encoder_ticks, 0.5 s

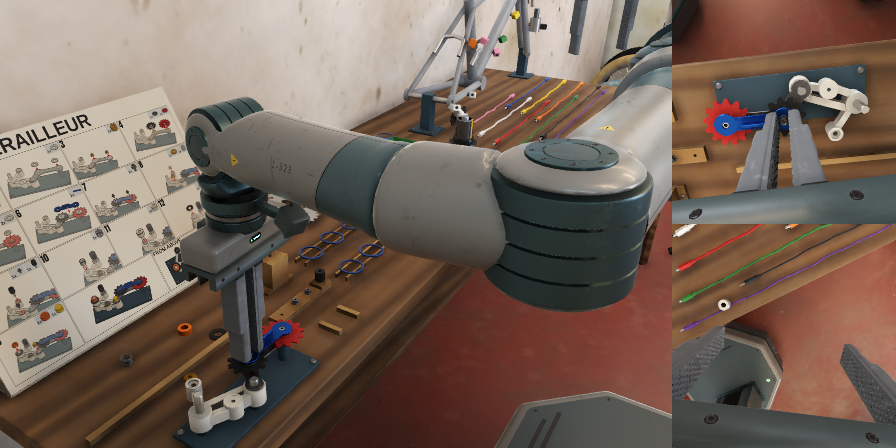R joints 126 94 -96 130 -72 114 -106, 326 -500 1009, 0 0 -100, -56 -83 0, 128. L joints 74 92 -76 104 90 -87 -167, 424 634 849, 0 0 -100, -3 100 0, 12. Torso joints 606. Base. Camera 3 1075 1323, 49 -74 -46, -83 -56 0
3485,3122,958,3525,1234,3350,842,128,2887,3097,1179,3227,3072,1055,152,12,606,0,0,2048

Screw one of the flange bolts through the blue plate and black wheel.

3485,3122,958,3525,1234,3350,842,128,2883,3099,1197,3226,3076,1043,461,12,606,0,0,2048
